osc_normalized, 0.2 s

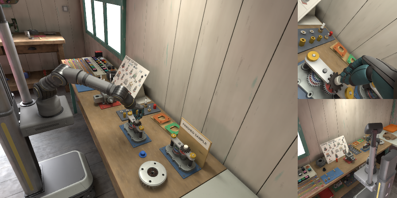R 468 -411 137, 1 0 -100, 100 -2 1, 0, tips 13 35 105, 20 46 106, 6 47 105. Base. Camera 70 -1084 726, 49 71 -51, 85 -53 8

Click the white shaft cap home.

[0.003, 0.002, -0.015, 0.000, 0.000, 0.000, 1.00, 0.000, -0.002, -0.006, 0.001, 0.004, -0.005, -0.006, 0.006, 0.000, 0.000, 0.000, 0.000]
